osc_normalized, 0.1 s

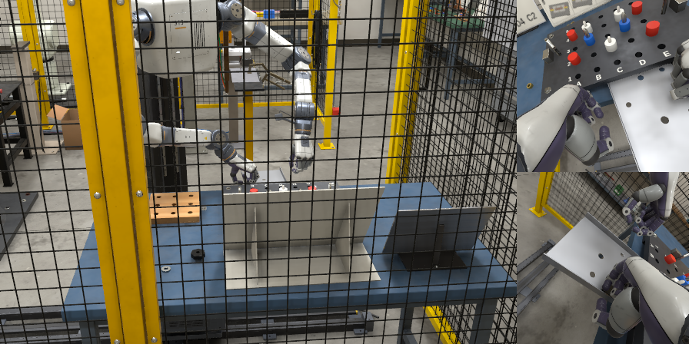R 351 59 -3, 1 0 -100, 53 85 1, 5, tips 18 32 106, 18 61 108, 7 43 74, -10 40 66, -22 39 60. L 436 216 42, -29 -13 -95, -88 43 21, 6, tips 18 -32 106, 18 -62 108, 7 -43 74, -10 -40 66, -21 -39 59. Base. Camera 1787 -1134 910, -68 60 -42, 66 75 0

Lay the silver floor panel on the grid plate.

[0.000, 0.000, 0.000, 0.000, 0.000, 0.000, 0.88, 0.000, 0.000, 0.000, 0.000, 0.000, 0.000, 0.000, 0.000, 0.000, 0.000, 0.000, 0.000, 0.000, 0.000, 0.000, 0.018, -0.011, -0.003, 0.016, -0.015, -0.116, 0.87, 0.000, 0.000, 0.000, 0.000, 0.000, 0.000, 0.000, 0.000, 0.000, 0.000, 0.000, 0.000, 0.000, 0.000, 0.000, 0.000, 0.000, 0.000]
